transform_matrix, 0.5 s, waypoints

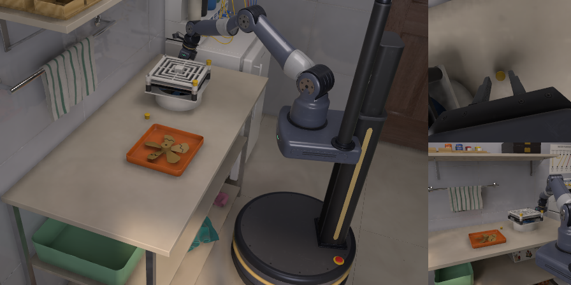R 619 -415 45, 27 -5 -96, -20 -98 -1, 40. Base. Camera 402 1614 1087, 1 -81 -58, -100 -6 7
matrix: 0.942 -0.203 0.267 0.619 -0.197 -0.979 -0.047 -0.415 0.271 -0.008 -0.963 0.045; gripper: 0.040
base: 0.000 0.000 0.000

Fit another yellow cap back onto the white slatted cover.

matrix: 0.943 -0.202 0.266 0.619 -0.197 -0.979 -0.046 -0.412 0.270 -0.009 -0.963 0.022
